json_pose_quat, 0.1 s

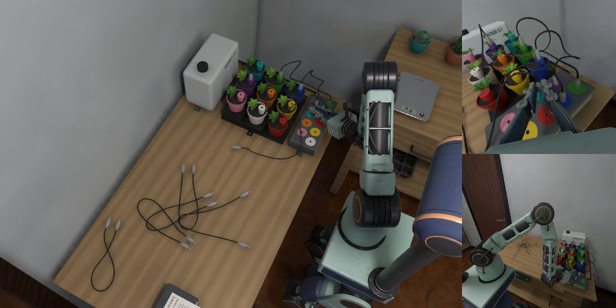R 334 -445 96, 78 -44 -45, -49 -87 0, 12. Base. Camera 179 608 1511, 22 -44 -87, -89 -46 0
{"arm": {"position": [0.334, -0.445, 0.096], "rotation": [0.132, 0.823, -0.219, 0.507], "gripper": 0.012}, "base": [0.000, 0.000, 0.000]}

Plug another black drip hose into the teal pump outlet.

{"arm": {"rotation": [0.131, 0.823, -0.219, 0.508], "gripper": 0.000}}
